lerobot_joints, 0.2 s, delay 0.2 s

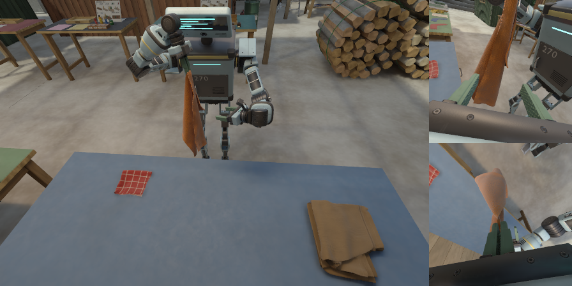R joints 123 19 -51 96 -79 115 -157, 420 -57 1297, 16 26 -95, -87 48 -2, 3. L joints 83 16 -23 59 113 -115 -69, 528 121 1123, -50 -82 -29, -85 52 0, 78. Torso joints 459. Base. Camera 1328 167 1736, -69 -8 -72, -8 100 -4
{"right_j1.pos": 123.1, "right_j2.pos": 18.9, "right_j3.pos": -50.9, "right_j4.pos": 95.8, "right_j5.pos": -78.7, "right_j6.pos": 114.7, "right_j7.pos": -157.4, "right_grip.pos": 3, "left_j1.pos": 82.9, "left_j2.pos": 16.0, "left_j3.pos": -22.9, "left_j4.pos": 58.8, "left_j5.pos": 113.2, "left_j6.pos": -114.8, "left_j7.pos": -69.2, "left_grip.pos": 71, "t1.pos": 458.8, "forward.pos": 0.0, "left.pos": 0.0, "turn_left.pos": 0.0}

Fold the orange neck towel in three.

{"right_j1.pos": 123.2, "right_j2.pos": 18.9, "right_j3.pos": -50.9, "right_j4.pos": 95.9, "right_j5.pos": -78.6, "right_j6.pos": 114.8, "right_j7.pos": -157.3, "right_grip.pos": 5, "left_j1.pos": 82.9, "left_j2.pos": 16.0, "left_j3.pos": -22.9, "left_j4.pos": 59.0, "left_j5.pos": 113.2, "left_j6.pos": -114.8, "left_j7.pos": -69.1, "left_grip.pos": 71, "t1.pos": 458.8, "forward.pos": 0.2, "left.pos": -0.1, "turn_left.pos": 0.0}
